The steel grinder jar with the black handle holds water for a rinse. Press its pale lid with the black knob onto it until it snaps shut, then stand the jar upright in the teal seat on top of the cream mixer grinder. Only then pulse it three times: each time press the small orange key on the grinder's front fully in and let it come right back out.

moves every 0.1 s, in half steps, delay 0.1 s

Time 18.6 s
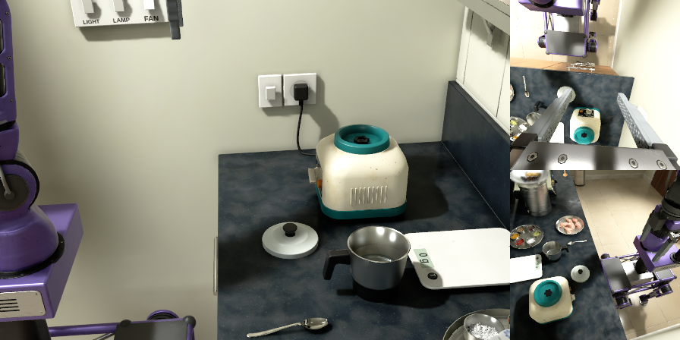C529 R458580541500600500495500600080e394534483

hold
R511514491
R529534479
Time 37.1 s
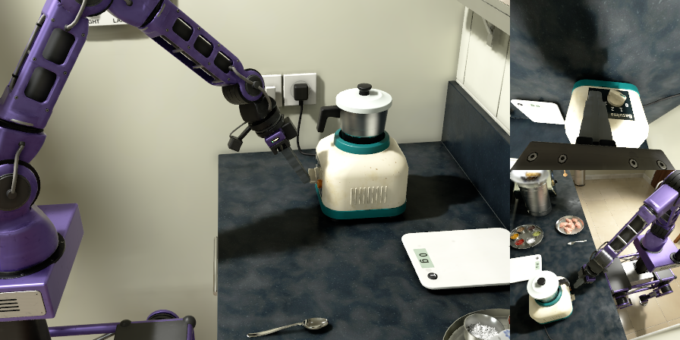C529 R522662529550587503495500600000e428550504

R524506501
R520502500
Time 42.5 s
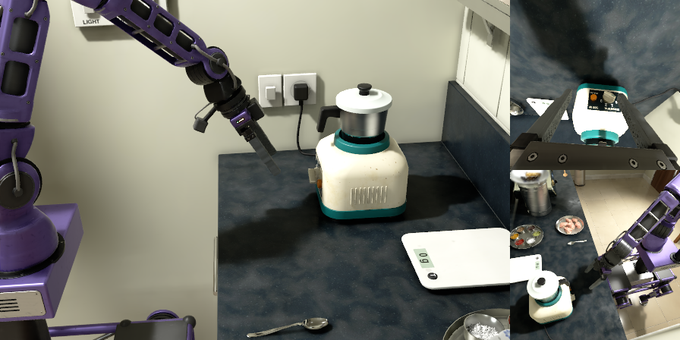C529 R505648528550587502494500600080e409540497

hold
hold
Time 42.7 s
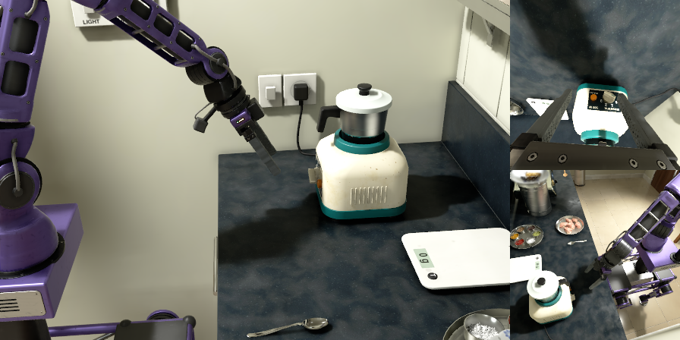C529 R505648528550587502494500600080e409540497

done
